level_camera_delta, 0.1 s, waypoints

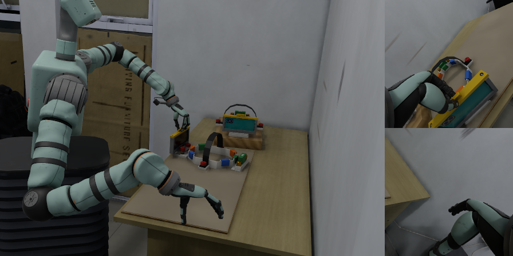R 57 527 901, 31 95 -1, 95 -31 -3, 81, tips 12 -8 103, 17 87 105, 4 88 106. L -17 556 1722, 2 100 -2, -92 3 40, 5, tips 12 -28 105, 17 -45 106, 3 -46 105. Base. Camera 685, 2 30 95, 100 -6 0

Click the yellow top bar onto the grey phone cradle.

R500500500500500500500t500500500i500500500m500501500 L500498500499501500509t500505500i499495500m500492501 B500499500
